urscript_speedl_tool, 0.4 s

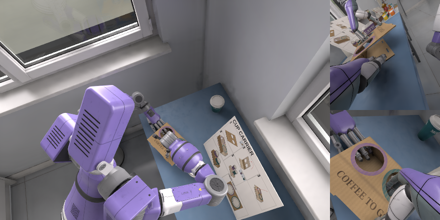R -110 1215 362, -28 89 -37, 54 47 70, 58, tips 15 10 124, 21 83 126, 4 83 125, -12 83 122. L -215 1300 565, 10 99 -8, -68 12 72, 30, tips 55 -104 74, 27 -143 97, 5 -154 101, -18 -146 95. Base. Camera 1276, -11 88 46, 99 12 0

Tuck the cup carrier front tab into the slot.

speedl(in_tool([0.003, 0.003, 0.000, 0.00, 0.00, 0.00]), a=5) # right
rq_move(109) # right
set_thumb([-0.001, 0.004, 0.002]) # right
set_index([0.000, 0.000, 0.000]) # right
set_middle([0.000, 0.000, 0.000]) # right
set_ring([0.000, 0.000, 0.000]) # right
speedl(in_tool([0.000, 0.000, 0.000, 0.00, 0.00, 0.00]), a=5) # left
rq_move(216) # left
set_thumb([0.000, 0.000, 0.000]) # left
set_index([0.000, 0.000, 0.000]) # left
set_middle([-0.003, -0.002, 0.000]) # left
set_ring([0.002, -0.001, -0.001]) # left
set_base([0.000, 0.000, 0.000])
